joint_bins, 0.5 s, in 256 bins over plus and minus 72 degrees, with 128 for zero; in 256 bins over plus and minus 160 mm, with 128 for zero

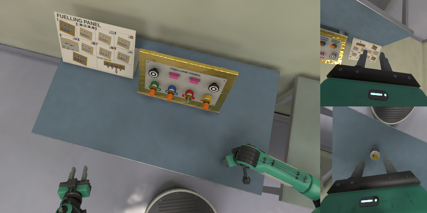R joints 37 48 -53 123 59 -102 51, 441 -227 157, -1 -1 -100, -18 98 -1, 56. L joints 65 101 -93 138 18 -39 75, 456 442 262, 77 1 -64, 0 100 1, 38. Torso joints 807. Base. Camera 412 110 1324, 26 -2 -97, -9 -100 0

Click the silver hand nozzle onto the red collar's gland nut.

126 127 126 125 124 131 127 131 128 128 128 128 128 128 128 87 128 128 128 128
